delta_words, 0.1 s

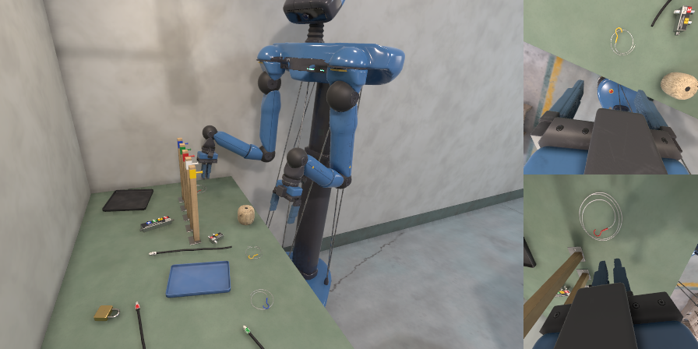R -264 592 1254, -11 99 -13, 87 16 47, 14. L 105 551 855, -17 98 -13, -60 0 80, 94. Base. Camera 700, 2 42 91, 100 -5 0

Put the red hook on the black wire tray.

R left 8 away 17 tipnear 2 cw 15 tipright 2 L right 0 B500500500
